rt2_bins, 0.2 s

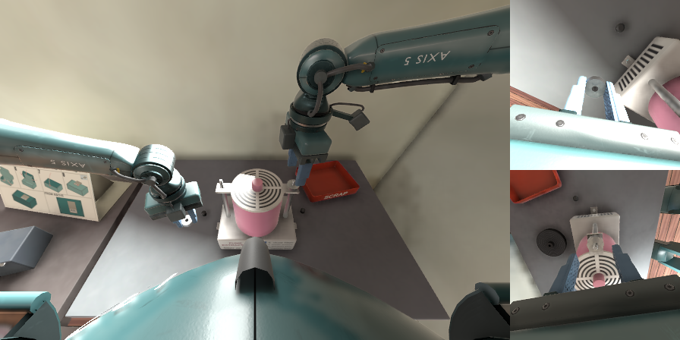R 380 -94 277, 0 -1 -100, -99 -13 1, 52. L 334 186 129, 0 1 -100, 34 -94 -1, 28. Base. Head 0 46. Camera 110 0 558, 70 0 -72, 0 -100 0

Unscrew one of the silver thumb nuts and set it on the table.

0 128 128 128 128 128 128 136 129 129 90 128 128 128 253 128 128 128 128 128
